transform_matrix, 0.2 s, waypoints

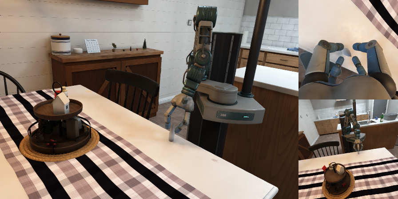R 268 -262 72, 25 -32 -91, -81 -58 -2, 43, tips 0 -31 157, 31 0 157, 0 31 157, -33 0 157. Camera 1236 -349 544, -94 -3 -34, -5 100 6
matrix: 0.527 -0.812 0.251 0.268 -0.746 -0.584 -0.320 -0.262 0.407 -0.018 -0.913 0.072; gripper: 0.043; thumb: 0.000 -0.031 0.157; index: 0.031 0.000 0.157; middle: 0.000 0.031 0.157; ring: -0.033 0.000 0.157

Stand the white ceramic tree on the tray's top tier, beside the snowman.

matrix: 0.528 -0.811 0.253 0.267 -0.745 -0.585 -0.320 -0.262 0.408 -0.020 -0.913 0.058; gripper: 0.038; thumb: 0.000 -0.030 0.157; index: 0.029 0.000 0.157; middle: 0.000 0.029 0.157; ring: -0.032 0.000 0.157
